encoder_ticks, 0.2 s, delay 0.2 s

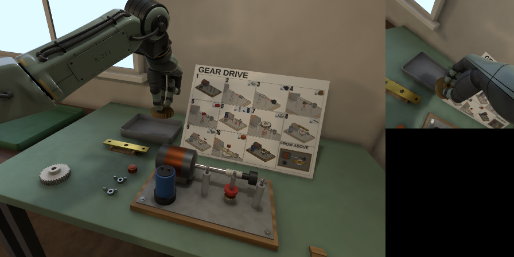R joints 47 31 84 18 -84 -29, 589 -430 169, -1 0 -100, 96 -26 -1, 18, tips 20 38 148, 31 75 150, 8 75 149, -13 51 68. Torso joints 720. Camera -3 -504 410, 88 -4 -47, -1 -100 7
2583,2405,3005,2257,1097,1722,18,20,38,148,31,75,150,8,75,149,-13,51,68,720

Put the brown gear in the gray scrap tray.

2510,2463,2829,2226,1234,1754,3,21,52,144,30,69,148,8,69,147,-13,50,68,720
